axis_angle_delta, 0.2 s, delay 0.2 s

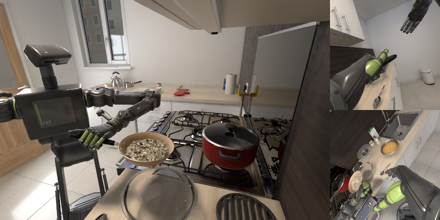R 431 -72 374, -4 87 -49, 88 -20 -43, 96, tips 15 -12 123, 21 106 124, 4 106 125, -13 107 122, -28 104 102. L 467 109 182, 33 -70 -63, -64 32 -70, 0, tips 64 -98 78, 22 -46 72, 5 -42 66, -12 -40 61, -29 -46 66. Camera 1045 167 515, -84 41 -35, 44 90 -3

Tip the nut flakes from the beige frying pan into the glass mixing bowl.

right position: 0.1 -0.2 -0.1; rotation: 0.98 0.18 0.13 0.1
left position: 5.2 -7.5 3.2; rotation: -0.92 0.33 -0.19 6.5; thumb: 0.1 0.2 0.2; index: 0.0 -0.1 -0.2; middle: 0.0 -0.2 -0.4; ring: 0.0 -0.2 -0.4; little: 0.0 0.0 -0.2
